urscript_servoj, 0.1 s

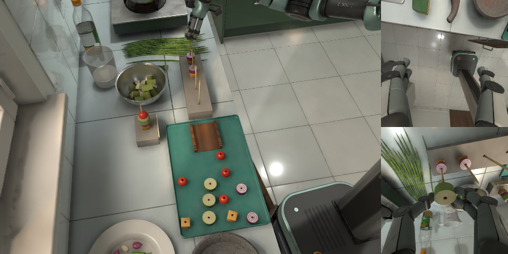R joints 34 57 57 54 -83 -105, 543 -681 209, 36 -3 -93, 21 98 5, 34, tips 0 -25 145, 12 26 146, -12 25 146. L joints -21 136 122 -59 49 -61, 412 361 278, 0 0 -100, 0 -100 0, 126, tips 0 75 145, 12 -74 147, -12 -74 147. Torso joints 775. Base. Camera 768 300 1014, -12 -55 -82, -97 25 -3
servoj([0.5894, 1.0031, 1.0001, 0.9462, -1.4566, -1.8336]) # right
rq_move(186) # right
set_thumb([0.000, -0.025, 0.145]) # right
set_index([0.012, 0.026, 0.146]) # right
set_middle([-0.012, 0.025, 0.146]) # right
servoj([-0.3639, 2.3757, 2.1287, -1.0370, 0.8516, -1.0616]) # left
rq_move(0) # left
set_thumb([0.000, 0.075, 0.145]) # left
set_index([0.012, -0.074, 0.147]) # left
set_middle([-0.012, -0.074, 0.147]) # left
set_torso([0.775])
set_base([0.000, 0.000, 0.0000])

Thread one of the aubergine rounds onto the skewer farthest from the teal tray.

servoj([0.5782, 0.9827, 0.9652, 0.9363, -1.4214, -1.8552]) # right
rq_move(218) # right
set_thumb([0.000, -0.009, 0.139]) # right
set_index([0.012, 0.013, 0.142]) # right
set_middle([-0.012, 0.012, 0.143]) # right
servoj([-0.3640, 2.3770, 2.1292, -1.0363, 0.8510, -1.0612]) # left
set_base([0.000, 0.000, -0.0001])
